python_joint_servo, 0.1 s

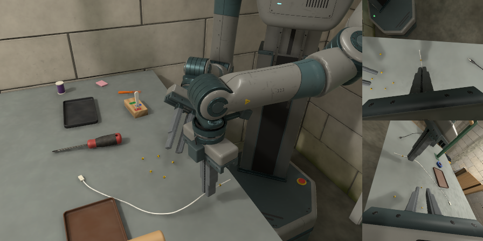R joints -10 2 3 130 5 -62 139, 555 -263 59, 85 1 -53, 34 -78 53, 23. L joints 67 -14 -72 42 59 -92 16, 661 -138 46, -6 4 -100, 60 80 0, 3. Torso joints 772. Camera 1155 -46 583, -78 -26 -56, -32 95 1
right.servo_j([-0.182, 0.027, 0.060, 2.268, 0.086, -1.075, 2.420])
right.gripper.move(0.023)
left.servo_j([1.166, -0.246, -1.260, 0.734, 1.026, -1.600, 0.282])
left.gripper.move(0.003)
torso.move(0.772)

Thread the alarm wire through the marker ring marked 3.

right.servo_j([-0.150, -0.033, 0.219, 2.265, 0.182, -1.147, 2.583])
right.gripper.move(0.025)
left.servo_j([1.165, -0.243, -1.260, 0.744, 1.026, -1.604, 0.286])
left.gripper.move(0.005)
